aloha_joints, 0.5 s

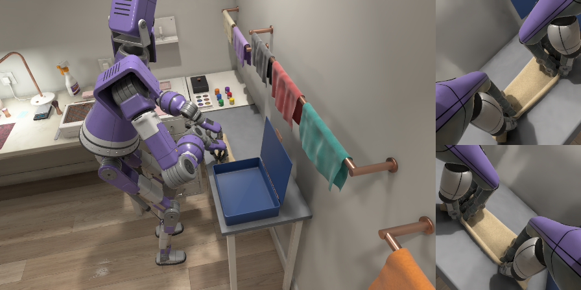R joints 49 39 -84 116 -9 -67 75, 349 -53 736, 6 0 -100, 96 27 6, 0, tips 15 39 125, 21 52 126, 4 51 124, -13 52 122. L joints 16 28 -43 117 -10 -60 40, 350 68 735, 6 0 -100, -97 25 -5, 0, tips 16 -40 124, 21 -54 126, 4 -52 125, -12 -51 121. Torso joints 460. Base. Camera 232 -1136 1757, 8 75 -65, 99 -16 -6
[0.281, 0.480, -0.747, 2.038, -0.174, -1.053, 0.693, 0.00, 0.016, -0.040, 0.124, 0.021, -0.054, 0.126, 0.004, -0.052, 0.125, -0.012, -0.051, 0.121, 0.852, 0.688, -1.459, 2.030, -0.155, -1.166, 1.305, 0.00, 0.015, 0.039, 0.125, 0.021, 0.052, 0.126, 0.004, 0.051, 0.124, -0.013, 0.052, 0.122, 0.460, 0.000, 0.000, 0.000]

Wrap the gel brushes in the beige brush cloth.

[0.327, 0.486, -0.739, 2.056, -0.005, -1.188, 0.646, 0.20, 0.015, -0.031, 0.124, 0.021, -0.065, 0.125, 0.005, -0.065, 0.125, -0.012, -0.062, 0.121, 0.907, 0.702, -1.461, 2.048, 0.058, -1.185, 1.259, 0.19, 0.015, 0.031, 0.124, 0.021, 0.062, 0.125, 0.004, 0.067, 0.126, -0.013, 0.063, 0.122, 0.459, 0.000, 0.000, 0.000]
